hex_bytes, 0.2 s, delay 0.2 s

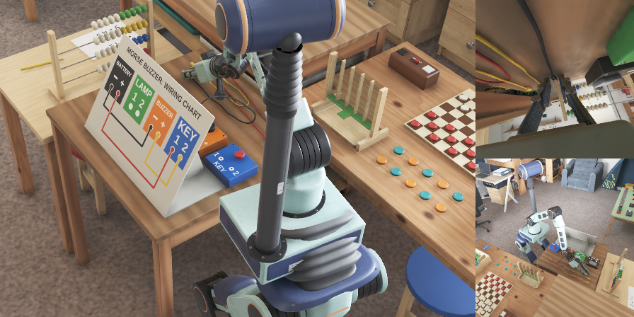R -90 1367 1794, -48 61 63, -80 0 -60, 22. Base. Camera 2110, 3 69 72, 100 -4 0

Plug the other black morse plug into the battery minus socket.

800800800800800800FFF800800800
